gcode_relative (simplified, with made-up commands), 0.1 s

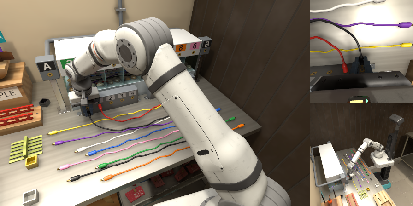R 608 349 50, 5 1 -100, -16 99 0, 13. Base. Camera -1 259 615, 71 -25 -65, -28 -96 7

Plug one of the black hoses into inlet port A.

G91 G1 X0.3 Y0.2 Z2.7 A0.0 B0.0 C0.0 S0.1
